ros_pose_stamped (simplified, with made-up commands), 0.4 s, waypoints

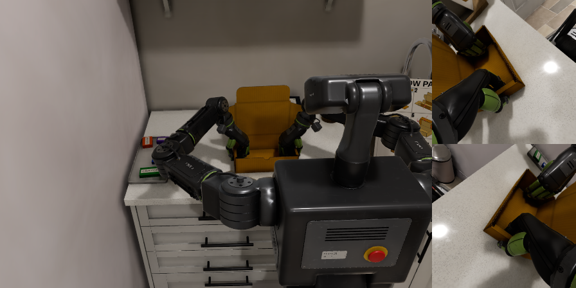R 537 -8 933, -1 -24 -97, -4 97 -24, 4, tips 15 39 124, 17 57 125, 4 57 123, -13 56 121, -27 57 109. L 536 216 942, -1 24 -97, -1 97 24, 5, tips 16 -43 122, 21 -62 125, 4 -63 123, -12 -62 121, -27 -63 109. Base. Camera -536 254 1744, 82 2 -56, 0 -100 -4
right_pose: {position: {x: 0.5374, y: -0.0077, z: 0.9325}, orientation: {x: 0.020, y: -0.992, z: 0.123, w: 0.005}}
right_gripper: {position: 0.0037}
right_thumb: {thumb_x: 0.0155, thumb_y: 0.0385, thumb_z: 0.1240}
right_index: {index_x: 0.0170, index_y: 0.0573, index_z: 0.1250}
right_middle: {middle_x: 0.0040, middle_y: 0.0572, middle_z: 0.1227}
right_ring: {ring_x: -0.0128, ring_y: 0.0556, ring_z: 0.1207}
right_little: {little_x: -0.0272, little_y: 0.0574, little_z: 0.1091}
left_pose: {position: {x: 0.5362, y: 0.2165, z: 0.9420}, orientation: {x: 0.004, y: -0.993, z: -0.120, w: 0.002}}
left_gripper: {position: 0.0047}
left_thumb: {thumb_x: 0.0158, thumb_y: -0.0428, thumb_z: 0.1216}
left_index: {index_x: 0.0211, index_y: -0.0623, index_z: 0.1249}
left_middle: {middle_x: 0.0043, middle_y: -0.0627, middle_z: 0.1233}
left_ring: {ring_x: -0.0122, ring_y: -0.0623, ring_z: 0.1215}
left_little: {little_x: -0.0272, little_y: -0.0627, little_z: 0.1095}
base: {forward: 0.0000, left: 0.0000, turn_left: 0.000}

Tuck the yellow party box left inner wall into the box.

right_pose: {position: {x: 0.5369, y: -0.0082, z: 0.9330}, orientation: {x: 0.016, y: -0.992, z: 0.126, w: 0.004}}
right_gripper: {position: 0.0004}
right_thumb: {thumb_x: 0.0208, thumb_y: 0.0740, thumb_z: 0.1046}
right_index: {index_x: 0.0199, index_y: 0.0368, index_z: 0.1161}
right_middle: {middle_x: 0.0041, middle_y: 0.0516, middle_z: 0.1209}
right_ring: {ring_x: -0.0117, ring_y: 0.0495, ring_z: 0.1185}
left_pose: {position: {x: 0.5351, y: 0.2172, z: 0.9426}, orientation: {x: 0.005, y: -0.993, z: -0.122, w: 0.002}}
left_gripper: {position: 0.0000}
left_thumb: {thumb_x: 0.0194, thumb_y: -0.0696, thumb_z: 0.1067}
left_index: {index_x: 0.0198, index_y: -0.0427, index_z: 0.1171}
left_middle: {middle_x: 0.0046, middle_y: -0.0549, middle_z: 0.1203}
left_ring: {ring_x: -0.0121, ring_y: -0.0574, ring_z: 0.1202}
left_little: {little_x: -0.0271, little_y: -0.0626, little_z: 0.1095}
base: {forward: 0.0606, left: -0.0002, turn_left: 0.001}
